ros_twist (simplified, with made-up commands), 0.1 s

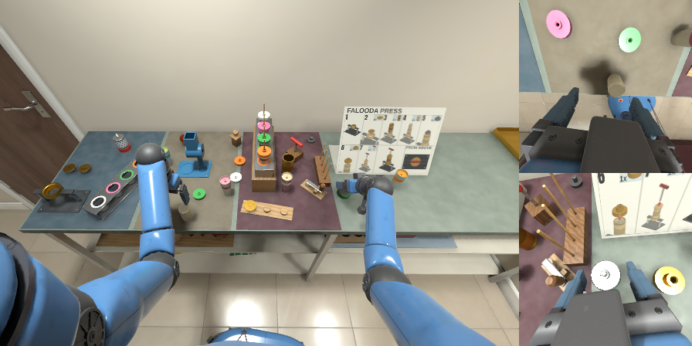R 731 -256 71, 62 17 -77, 26 -97 0, 75. L 516 395 129, 0 0 -100, 0 -100 0, 94. Base. Camera 106 12 844, 62 10 -77, 16 -99 0

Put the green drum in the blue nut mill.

right_twist: {linear: {x: 0.026, y: 0.007, z: -0.065}, angular: {x: 0.00, y: 0.00, z: 0.00}}
right_gripper: {position: 0.075}
left_twist: {linear: {x: 0.000, y: 0.000, z: 0.000}, angular: {x: 0.00, y: 0.00, z: 0.00}}
left_gripper: {position: 0.094}
cmd_vel: {linear: {x: 0.000, y: 0.000}, angular: {z: 0.00}}
